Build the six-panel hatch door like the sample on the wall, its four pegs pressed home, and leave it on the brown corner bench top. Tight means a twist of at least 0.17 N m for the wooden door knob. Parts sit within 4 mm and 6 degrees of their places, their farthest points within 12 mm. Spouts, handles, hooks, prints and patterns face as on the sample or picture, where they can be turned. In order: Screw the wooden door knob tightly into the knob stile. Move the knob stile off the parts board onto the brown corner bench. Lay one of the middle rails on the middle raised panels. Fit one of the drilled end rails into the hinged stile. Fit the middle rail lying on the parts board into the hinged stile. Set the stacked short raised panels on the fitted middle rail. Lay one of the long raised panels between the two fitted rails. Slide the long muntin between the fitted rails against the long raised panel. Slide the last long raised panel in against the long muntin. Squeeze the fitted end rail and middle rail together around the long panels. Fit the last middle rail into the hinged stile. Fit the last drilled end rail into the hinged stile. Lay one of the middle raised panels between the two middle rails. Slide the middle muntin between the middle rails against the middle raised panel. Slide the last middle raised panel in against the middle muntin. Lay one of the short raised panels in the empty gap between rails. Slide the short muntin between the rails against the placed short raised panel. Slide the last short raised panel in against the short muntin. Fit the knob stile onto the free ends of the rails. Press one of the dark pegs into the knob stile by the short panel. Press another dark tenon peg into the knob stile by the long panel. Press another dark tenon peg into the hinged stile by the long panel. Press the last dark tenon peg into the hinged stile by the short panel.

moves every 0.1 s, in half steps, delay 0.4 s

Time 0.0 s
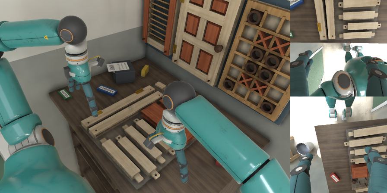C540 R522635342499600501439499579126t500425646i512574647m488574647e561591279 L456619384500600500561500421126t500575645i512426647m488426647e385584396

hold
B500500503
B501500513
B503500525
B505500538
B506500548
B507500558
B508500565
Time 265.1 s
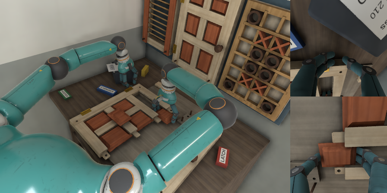C540 R530678431501600500429501570084t500447646i512549647m488549647e558607361 L490675483529596499565481573018t500518646i512483647m488483647e417627436

R461502542e460500540
R461502542
R460502540
R460502540
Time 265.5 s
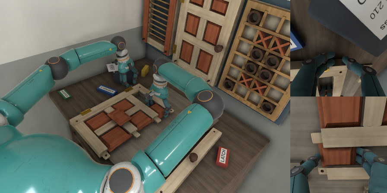C540 R522678439501600500429501570084t500447646i512549647m488549647e552609370 L490675483529596499565481573018t500518646i512483647m488483647e417627436

R468502534
R476502525
hold
R497502502
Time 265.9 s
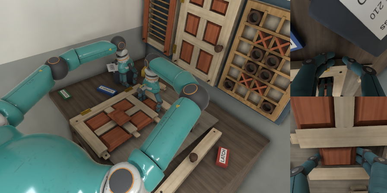C540 R513678448501600500429501570084t500447646i512549647m488549647e543610379 L490675483529596499565481573018t500518646i512483647m488483647e417627436

hold
hold
Rt500506500i500495500m500495500
Rt500501500i500500501m500500501
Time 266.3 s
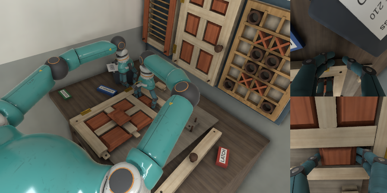C540 R509678452501600500429501570084t500447646i512549647m488549647e537611384 L490675483529596499565481573018t500518646i512483647m488483647e417627436

Rt500499500i500502500m500502500
Rt500498500i500503500m500503500
Rt500496500i500504500m500504500
Rt500495500i500505500m500505500
Rt500497500
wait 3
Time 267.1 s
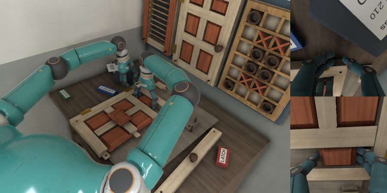C540 R509679452501600500429501570090t500445646i512552647m488552647e537611384 L490675483530596499565481573018t500518646i512483647m488483647e417627436

R501494502
R500482500
R498472501
R500466500
R500474500
